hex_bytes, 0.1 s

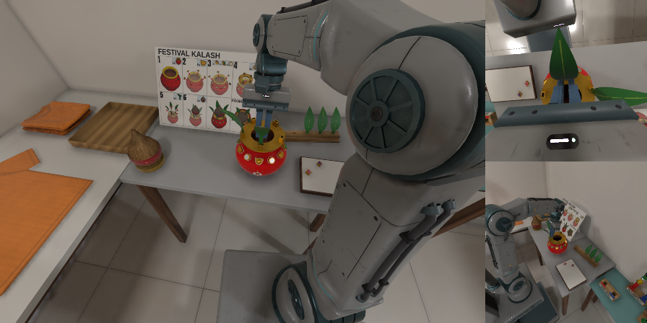R 53 360 402, -5 96 -26, -98 0 18, 9. Base. Camera 557, 0 77 64, 100 0 0

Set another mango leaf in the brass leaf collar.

8088027FC800800800FFF800800800
